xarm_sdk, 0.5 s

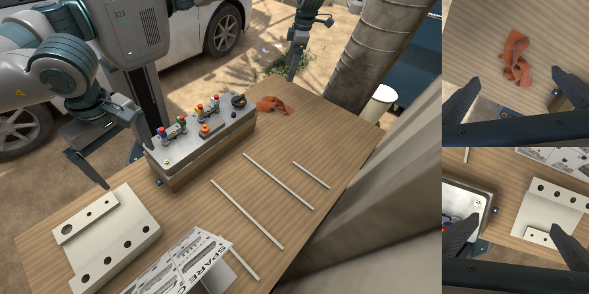R 566 -322 1054, 0 0 -100, 19 -98 0, 128. L 556 414 995, 1 0 -100, 58 -81 0, 128. Base. Camera 918 -356 1482, -43 43 -79, 70 72 1
right.set_servo_cartesian([565.7, -321.8, 1054.5, -179.8, 0.1, 10.8])
right.set_gripper_position(848)
left.set_servo_cartesian([556.1, 413.8, 994.8, 179.8, -0.2, 35.6])
left.set_gripper_position(848)
base.move(0.0, 0.0, 0.0)

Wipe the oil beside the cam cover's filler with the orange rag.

finish()
